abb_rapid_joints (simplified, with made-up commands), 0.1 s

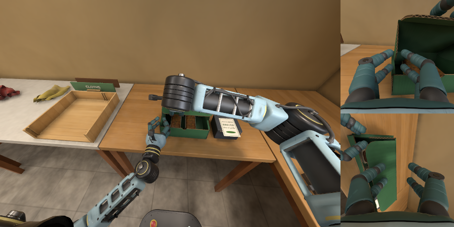R joints 86 17 -74 113 43 -104 83, 502 5 229, 73 0 -68, 68 0 73, 45, tips 18 -31 131, 19 30 131, -19 30 131, -19 -30 131. L joints -9 19 -40 125 -68 -41 163, 485 77 113, 99 -10 5, -10 -99 6, 14, tips 18 15 131, 19 -16 131, -19 -17 131, -19 15 131. Torso joints 624. Base. Head 4 45. Camera 133 6 527, 70 6 -71, 8 -100 0
T_ROB_R: MoveAbsJ [85.6,16.8,-74.1,112.9,42.8,-104.4,82.7], v10, fine, tool0;
T_ROB_R: g_MoveTo 45.0;
T_ROB_R: Set_thumb [18.5,-31.1,131.1];
T_ROB_R: Set_index [18.6,30.2,131.1];
T_ROB_R: Set_middle [-18.6,30.0,131.3];
T_ROB_R: Set_ring [-18.6,-30.4,131.3];
T_ROB_L: MoveAbsJ [-9.4,18.6,-39.5,125.1,-67.7,-40.6,163.0], v10, fine, tool0;
T_ROB_L: g_MoveTo 14.5;
T_ROB_L: Set_thumb [18.5,15.0,130.8];
T_ROB_L: Set_index [18.6,-15.7,131.2];
T_ROB_L: Set_middle [-18.6,-16.6,130.8];
T_ROB_L: Set_ring [-18.6,15.2,131.1];
Set_torso [624.4];
Set_base [0.0,0.0,0.0];
Set_head [4.5,44.9];

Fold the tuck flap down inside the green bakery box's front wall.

T_ROB_R: MoveAbsJ [85.6,16.7,-74.1,112.8,42.8,-104.3,82.7], v10, fine, tool0;
T_ROB_R: g_MoveTo 48.0;
T_ROB_R: Set_thumb [18.5,-32.9,131.2];
T_ROB_R: Set_index [18.6,30.6,131.2];
T_ROB_R: Set_middle [-18.6,30.3,131.2];
T_ROB_R: Set_ring [-18.6,-30.9,131.3];
T_ROB_L: MoveAbsJ [-10.0,24.3,-33.1,131.0,-50.7,-40.2,154.9], v300, fine, tool0;
T_ROB_L: g_MoveTo 14.1;
T_ROB_L: Set_thumb [18.5,15.4,130.8];
T_ROB_L: Set_index [18.6,-15.9,131.5];
T_ROB_L: Set_middle [-18.6,-15.7,131.0];
T_ROB_L: Set_ring [-18.6,15.4,131.1];
